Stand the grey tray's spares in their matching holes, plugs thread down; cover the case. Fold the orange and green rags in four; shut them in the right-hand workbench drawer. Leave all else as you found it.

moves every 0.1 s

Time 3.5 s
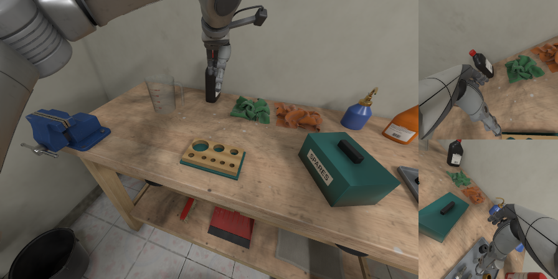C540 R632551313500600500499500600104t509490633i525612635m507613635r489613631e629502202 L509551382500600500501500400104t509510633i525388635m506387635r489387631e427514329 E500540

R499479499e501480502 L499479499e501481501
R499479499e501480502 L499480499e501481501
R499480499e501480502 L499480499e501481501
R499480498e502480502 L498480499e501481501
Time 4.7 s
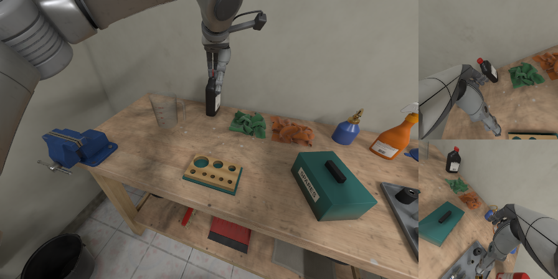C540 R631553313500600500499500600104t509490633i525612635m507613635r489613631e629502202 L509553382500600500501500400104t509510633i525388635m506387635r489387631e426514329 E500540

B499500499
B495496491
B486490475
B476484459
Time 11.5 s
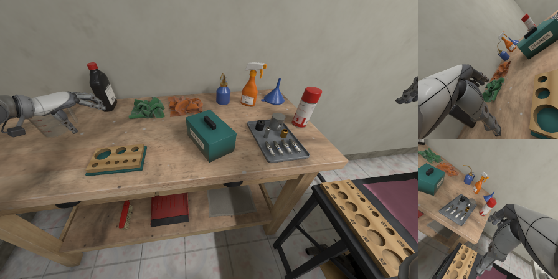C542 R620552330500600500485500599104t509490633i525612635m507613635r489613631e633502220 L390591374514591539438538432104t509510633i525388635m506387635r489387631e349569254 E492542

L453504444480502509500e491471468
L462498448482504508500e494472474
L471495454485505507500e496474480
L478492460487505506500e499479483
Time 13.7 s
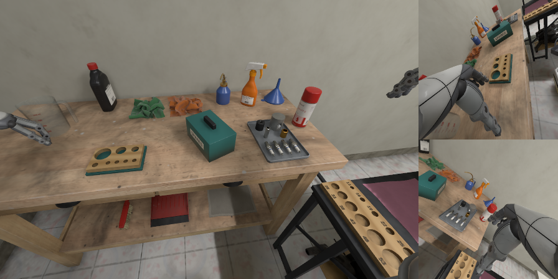C542 R615550336496600506480493598104t509490633i525612635m507613635r489613631e635503224 L367589337500600500427500431104t509510633i525388635m506387635r489387631e346549236 E492542

R470486535515490509500e512508522 L501499499
R466482540518490511500e514511526
R464478544521491513500e516514530
R466474549522494514500e517517535
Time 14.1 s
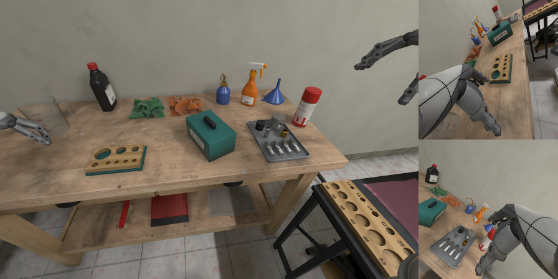C542 R600543354478593528469466589104t509490633i525612635m507613635r489613631e640507234 L367589337500600500427500431104t509510633i525388635m506387635r489387631e346549235 E492542

R470473552522498515500e517520540
R477475554522503515500e515523543
R486482556518508515500e513525546
R494495556512514513500e511528550
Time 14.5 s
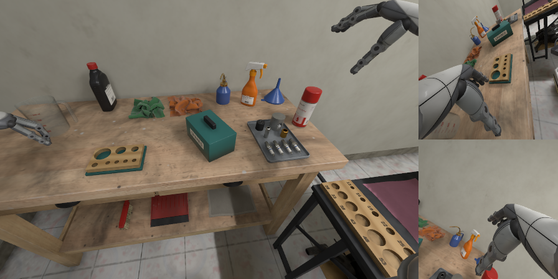C542 R589531378461575554482436575104t509490633i525612635m507613635r489613631e646515252 L367589337500600500427500431104t509510633i525388635m506387635r489387631e346549235 E492542

R499512555505518510500
R501531551497520507500
R500552544489520502500
R495572532480517497500
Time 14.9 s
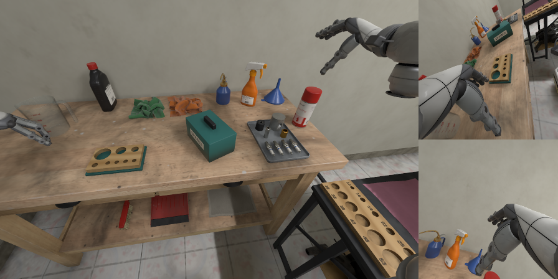C542 R589545401469573560509439579104t509490633i525612635m506613635r489613631e648529274 L367589337500600500427500431104t509510633i525388635m506387635r489387631e346549235 E492542

R487582517473512491500
R479573505471503486500e486531551
R475550500474493484500e483528547
R475525499480485485500e483522539
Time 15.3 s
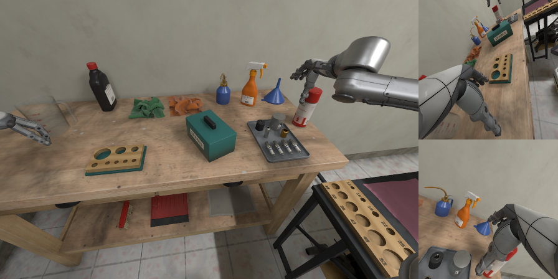C542 R582575404487595528506473596104t509490633i525612635m506613635r489613631e643542295 L367589336500600500427500431104t509510633i525388635m506387635r489387631e346549234 E492542

R475507500486481487500e483514533
R476499499490479490500e484512528
R476495498492478493500e484512526
R477495497493478495500e485509522
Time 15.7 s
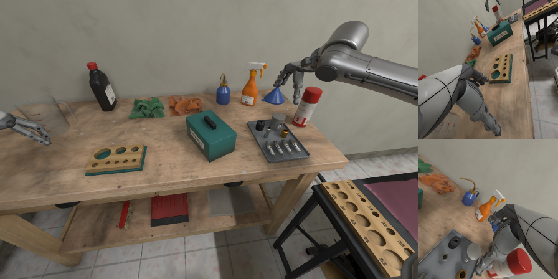C542 R572577403496600508472491596104t509490633i525612635m506613635r489613631e636547307 L367589336500600500427500431104t509510633i525388635m506387635r489387631e346549234 E492542

R478495496495479496500e485505520
R479494495496481497500e486507518
R483493495497484498500e487505516
R487495495498487499500e490504512
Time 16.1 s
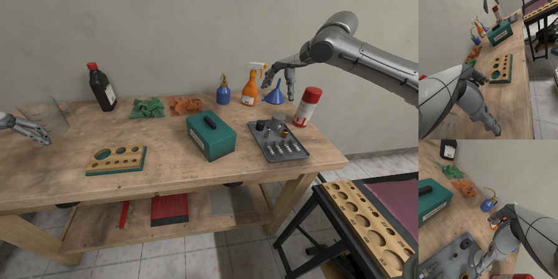C542 R563575402500600501446499584104t509490633i525612635m506613635r489613631e631549314 L367589336500600500427500431104t509510633i525388635m506387635r489387631e346549234 E492542

R490496496499490500500
R495497497500494501500
R498499498
R500499499500500500500
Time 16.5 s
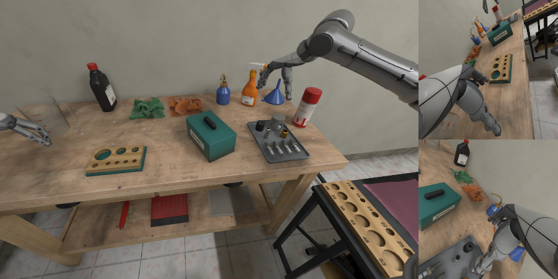C542 R560575401500600500438500578104t509490633i525612635m506613635r489613631e630550316 L367590336500600500427500431104t509510633i525388635m506387635r489387631e346549234 E492542

hold
hold
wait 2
R502499498
hold
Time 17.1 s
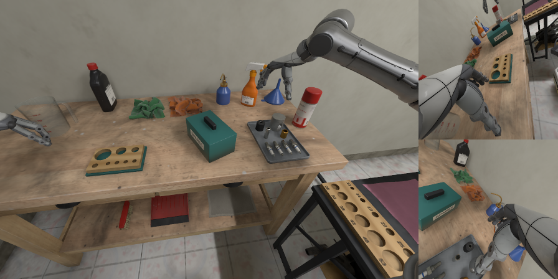C542 R560575400500600500438500578104t509490633i525612635m506613635r489613631e630550316 L367590336500600500427500431104t509510633i525388635m506387635r489387631e346549234 E492542

R502499498
hold
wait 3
Rr499483501
Rr499454491
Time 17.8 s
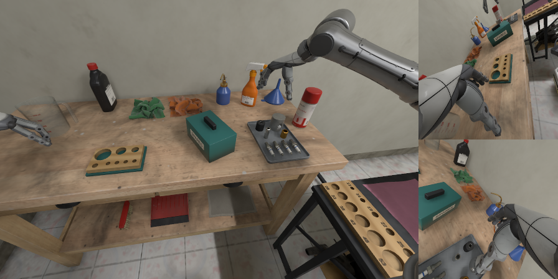C542 R560575400500600500438500578104t509490633i525612635m506613635r488610632e630550315 L367590336500600500427500431104t509510633i525388635m506387635r489387631e346549234 E492542

Ri501500500r500433460
Rr501449443
Rr502477451
hold
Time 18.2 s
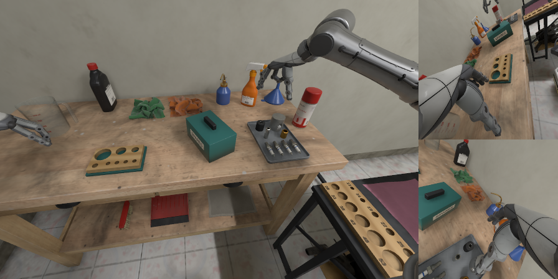C542 R560575400500600500438500578104t509490633i526612635m506613635r489543579e630550315 L367590336500600500427500431104t509510633i525388635m506387635r489387631e346549234 E492542

Rr501500492
Rt500503501i500498501m500499500r500500498
R500503500t501506501i500495501m500495500
R500508501500499500500t501509501i500492501m500492500
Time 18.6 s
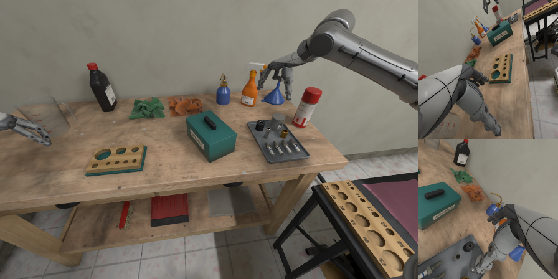C542 R560575400500600500438500578104t509491633i526611635m506612635r490543571e630550315 L367590336500600500427500431104t509510633i525388635m506387635r489387631e346549234 E492542

R499515502500498500500t502511500i500491500m500490500
R499520503500498500500t502509499i500496498m500489500
R499522504500498500500t501509500m500489500
R499522504500498500500t501509500i500498498m500489500
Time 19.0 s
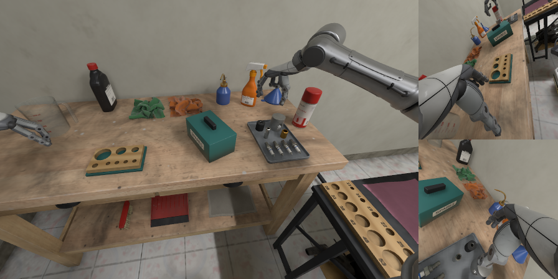C542 R559583402500600500435500576078t511505634i525600636m506598635r489543572e629554316 L367590336500600500427500431104t509510633i525388635m506387635r489387631e346549234 E492542

R499522504500498500500t502510500i500494500m500489500
R499522504500498500500t501509500i500491500m500495500
R499522504500498500500t501503500i500489500m500495500
R499523503501498500500t500502500i500495500m500497500
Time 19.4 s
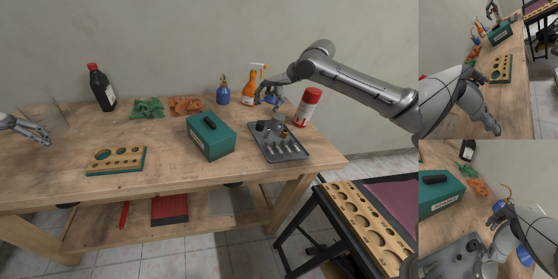C542 R559592404500600499433501575060t513515634i525593635m506589635r489543572e628560317 L367590336500600500427500431104t509510633i525388635m506387635r489387631e346549234 E492542

R499522502501498500500t500501500i500495500
R500522502t500503500i500499500r500500499
R500522502t500499500r500501500
R500523501500499501500t500501500i500499500m500499500r500501500
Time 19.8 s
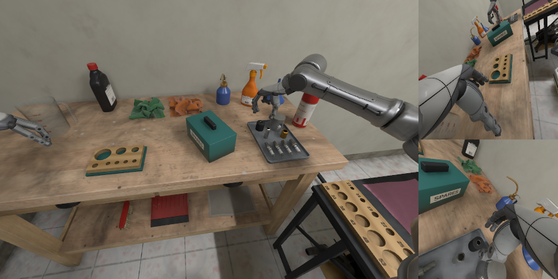C542 R558603406500600500432500573054t513516634i525587635m506586635r489543571e627565317 L367590336500600500427500431104t509510633i525388635m506387635r489387631e346549234 E492542

R501521499r500500501
R501518499
R501515498i500499500r500499500
R500512499
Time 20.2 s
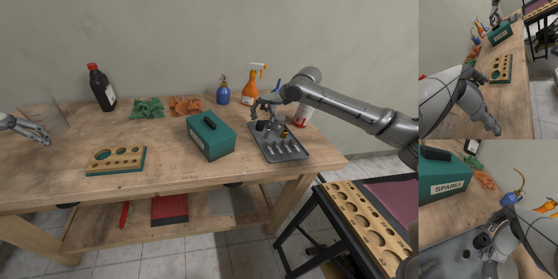C542 R558612406500600500431500572053t513516634i525586635m506585635r489543572e627569317 L367590336500600500427500431104t509510633i525388635m506387635r489387631e346549234 E492542

R500509499
R501507499
R501503499
hold
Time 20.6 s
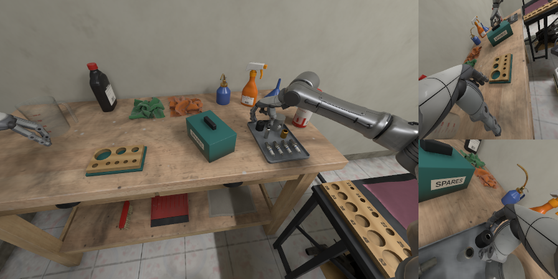C542 R558615406500600500431500572053t513516634i525586635m506585635r489543571e627571316 L367590336500600500427500431104t509510633i525388635m506387635r489387631e346549234 E492542

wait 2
Ri500499500m500499500
Rt501504500i500496500m500495500
Ri500495500
Rt501504500i500495500m501495500
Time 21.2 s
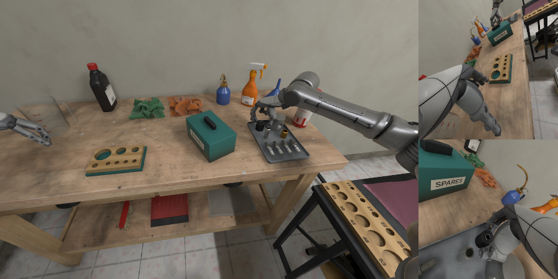C542 R558615406500600500431500572046t513520634i525582635m506581635r489543571e627571316 L367590336500600500427500431104t509510633i525388635m506387635r489387631e346549234 E492542

Rt501504500i500495500m501495500
Rt501504500i500495500m500495500
Ri500495500m500495500
Rt501504500i500495500m500495500
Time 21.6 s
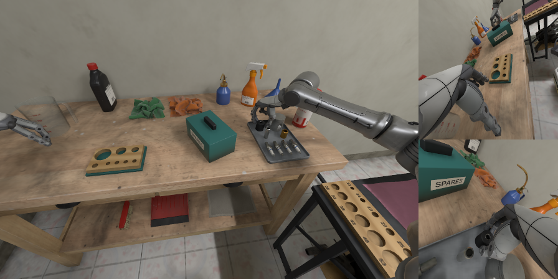C542 R558615406500600500431500572036t514524634i525576635m507575635r489543571e627571316 L367590336500600500427500431104t509510633i525388635m506387635r489387631e346549234 E492542

Ri500495500m500495500
Rt501504500i500495500m500495500
Rt500499500i500495500m500499500
Rt500502500i500499500m500499500
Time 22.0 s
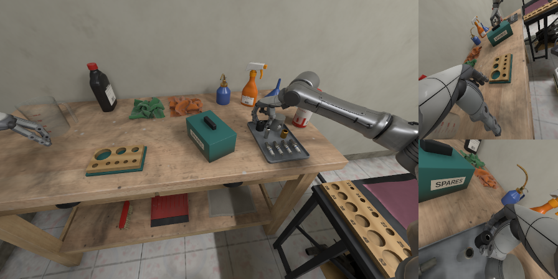C542 R558615406500600500431500572032t514524634i526571636m507572636r489543571e627571316 L367590336500600500427500431104t509510633i525388635m506387635r489387631e346549234 E492542

Rt501510498i500497499m500496498r500501498
Rt502517496i499495498m499493497r500500497
Rt502518496i499493498m499492497r500500497
Rt501518496i499491498m500491497r500500497
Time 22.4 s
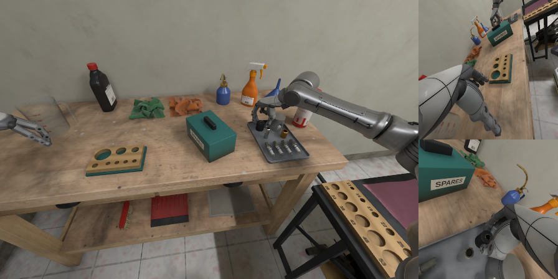C542 R558615406500600500431500572028t515527634i525572635m506571635r489543569e627571316 L367590336500600500427500431104t509510633i525388635m506387635r489387631e346549234 E492542

Rt501517496m500491497r500500497
Rt501516496r500500497
Rt501516496r500500497
Rt501516496r500501497
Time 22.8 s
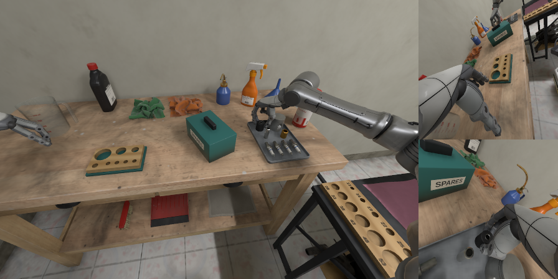C542 R558615406500600500431500572028t515527634i526571635m507571635r489544565e627571316 L367590336500600500427500431104t509510633i525388635m506387635r489387631e346549234 E492542

R501491499t501517496r500501497
R500479499t501517496r500501497
R500465499t501517496e499482505
R500454498t501517496r500501498e499477505
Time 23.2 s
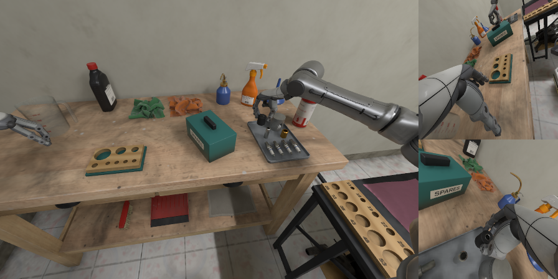C542 R558604406500600500431500573028t515527634i526571636m507571635r489545561e627566317 L367589336500600500427500431104t509510633i525388635m506387635r489387631e346549234 E492542

R499448498t501517496e497477506
R495449498t501517496r500502499e494476508
R486454495t501517496e491480510
R474460492t501517496
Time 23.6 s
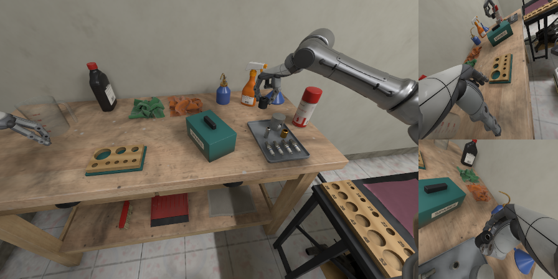C542 R553583405500600500431500572028t515527634i526571635m507571635r489547560e626556320 L367589336500600500427500431104t509510633i525388635m506387635r489387631e346549234 E492542

R462473489t501517496
R455485487t501517496
R452494485t501517496
R452498485500500500500t501517496
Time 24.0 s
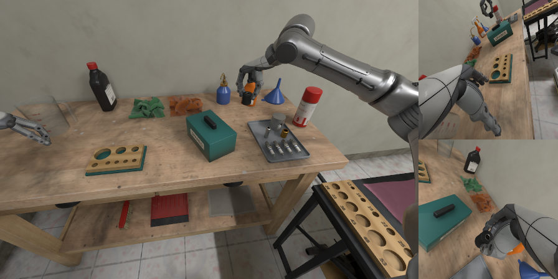C542 R534578399500600500431500573028t515527634i526571635m507571635r489547560e618554326 L367589336500600500427500431104t509510633i525388635m506387635r489387631e346549234 E492542

R452500485t501517496
R452499485t501517496
R452499485t501517496
R452499485t501517496
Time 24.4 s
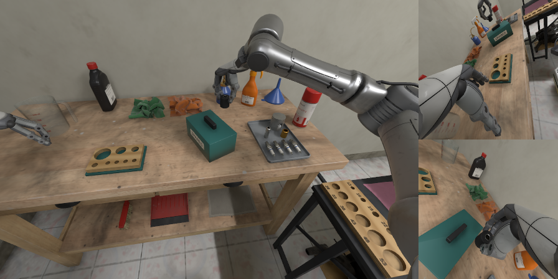C542 R512578393500600500431500573028t515527634i526571636m507571635r489547560e606555334 L367589336500600500427500431104t509510633i525388635m506387635r489387631e346549234 E492542

R452500485t501517496
R452499485t501517496e464498517
R452499485t501517496
R452498485t501517496
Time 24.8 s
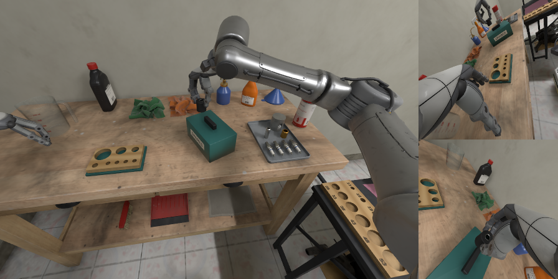C542 R491578387500600500431501573028t515527634i526571636m507571635r489547560e592555341 L367589336500600500427500431104t509510633i525388635m506387635r489387631e347549234 E492542

R452499485t501517496
R453499485t501517496
R453499485t501517496m500492498
R453499485t500517496
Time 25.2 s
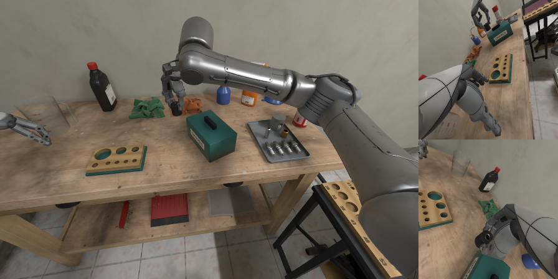C542 R470578380500600500431501573028t515527634i526571636m507571636r489547560e574554346 L368589336500600500427500431104t509510633i525388635m506387635r489387631e347549234 E492542

R452499485t500517496i498491497
R452499486t500516496e454495503
R453499485t500517496e455494501
R453498485t500517496e455494498
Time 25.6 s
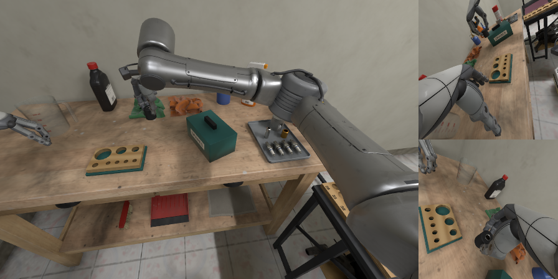C542 R451578375501600499431501573028t515527634i525571635m507571636r489547560e554552347 L368589336500600500427500431104t509510633i525388635m506387635r489387631e347549234 E492542

R453499485t500517496
R453499485t500517496
R454504486t500517496
R456511487t500517496
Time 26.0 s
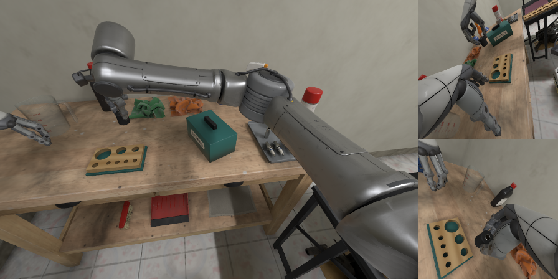C542 R427580368501600499431501573028t515527634i525571635m507571636r489547560e534550344 L368589336500600500427500431104t509510633i525388635m506387635r489387631e347549234 E492542

R465525489t500517496
R476536492t500517496i499492498
R488541496t500517496
R497539498t500517496e498524497
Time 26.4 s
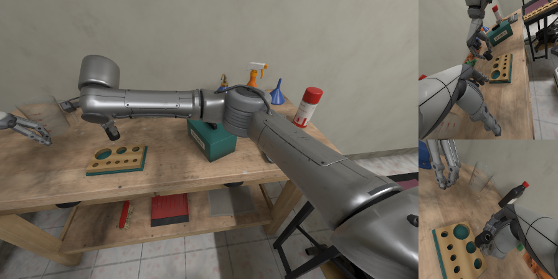C542 R418595366501600500431501573028t515527634i525571635m507571636r489547560e524558340 L368589336500600500427500431104t509510633i525388635m506387635r489387631e347549234 E492542

R502533499t500517496e501518499
R502527499t500517496
R501521499t500517496
R501514499t500517496
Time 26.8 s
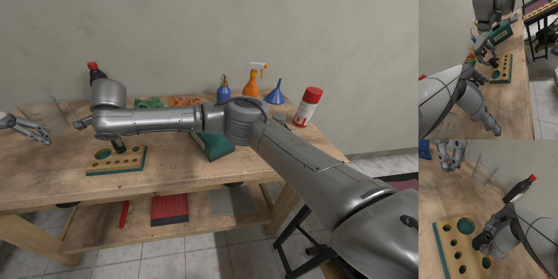C542 R418607366500600500431500573028t515527634i525571635m507571636r489547560e525565340 L368589336500600500427500431104t509510633i525388635m506387635r489387631e347549234 E492542

R502508499t500517496
R502502499t500517496
Rt500517496
Rt500517496
Rt500517496
Rt500517496
Rt500517496
Rt500517496
Rt500517496
Rt500517496m500492497
Rt500517496
Rt500517496
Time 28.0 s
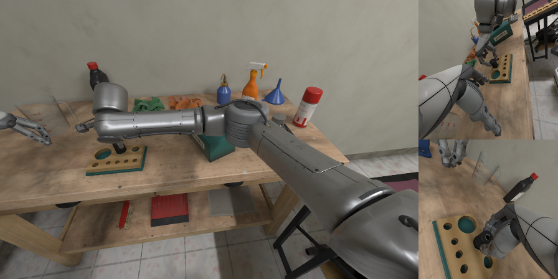C542 R418608366500600500431500573028t515527634i526571635m507571636r489547560e525567340 L368589336500600500427500431104t509510633i525388635m506387635r489387631e347549234 E492542

R501499499501500500500t500517496
R501500498502500500500t500517496
R502500497503500500500t500517496
R502501498t500517496
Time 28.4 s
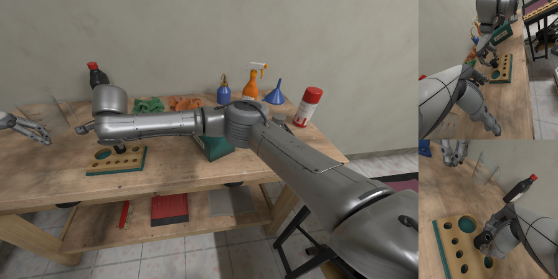C542 R418609365500600502431498573028t515527634i526571635m507571636r489547560e525567340 L368589336500600500427500431104t509510633i525388635m506387635r489387631e347549234 E492542

R501501499t500517496
R501502499t500517496
R501502499t500517496
R501503499t500517496
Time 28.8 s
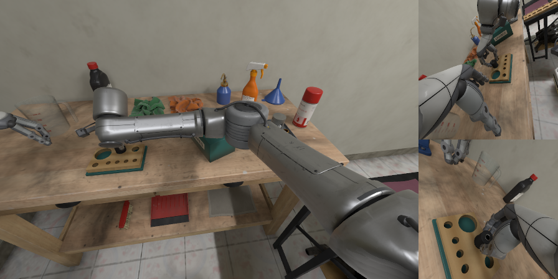C542 R418610365500600503431498573028t515527634i526571635m507571636r489547560e525568340 L368589336500600500427500431104t509510633i525388635m506387635r489387631e347549234 E492542

R502505499t500517496m499492497
R502507499t500517496
R501508499t500517496
R501508499t500517496
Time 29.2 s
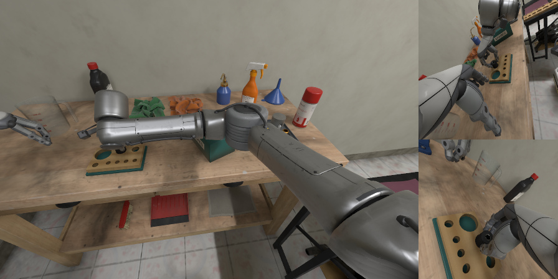C542 R418611366500600503431498572028t515527634i525571635m507570635r489547560e525569340 L368589336500600500427500431104t509510633i525388635m506387635r489387631e347549235 E492542

R502507499t500517496
Rt500517496
Rt500517496
R501504499t500517496
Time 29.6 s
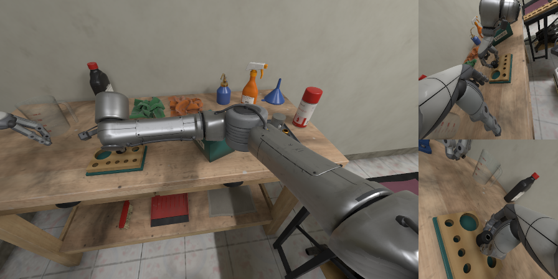C542 R418612366500600503431498572028t515527634i525571635m507570635r489547560e525569340 L368589336500600500427500431104t509510633i525388635m506387635r489387631e347549235 E492542

Rt500517496
Rt500510498i499495499m500495499
R502502500t500502500i500499500m500499500
R502501500t500499500i500501500m500501500
hold
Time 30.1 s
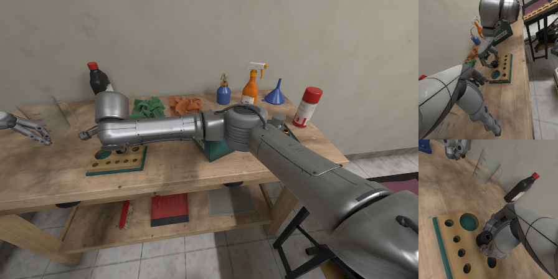C542 R418612366500600503431498572031t514525634i526572635m507571636r489547560e525569340 L368589336500600500427501431104t509510633i525388635m506387635r489387631e347549235 E492542

R502501499t500500499i500501500m500501500
Rt500500499i500501500m500501500
Rt499497500i500504500m500504500
Rt499493500i500510499m500511499r500498504
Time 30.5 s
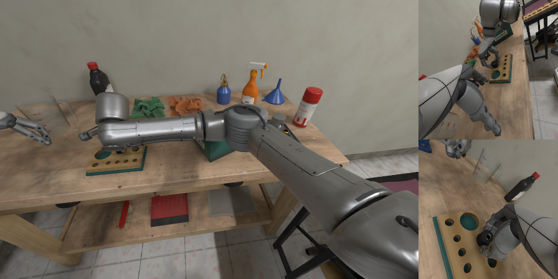C542 R418613365500600503431498573035t514523634i526575635m507574636r489547560e525570339 L368589336500600500427500431104t509510633i525388635m506387635r489387631e347549234 E492542

Rt499492501i500510500m500511500r500497507
Rt499496500i500506500m500507500r500498508
Rt500500501m500501500r500499506
R501498499t500502500r500499504
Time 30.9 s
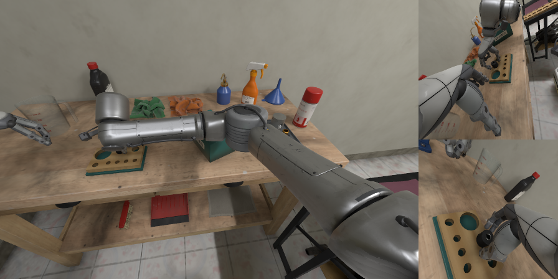C542 R418613365500600503431498573049t513518634i526583635m507583635r489544568e525570339 L368589336500600500427500431104t509510633i525388635m506387635r489387631e347549234 E492542

R500498500
R500498500r500500502
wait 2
Rt500501500m500499500
Rt501505500i500496500m500496500
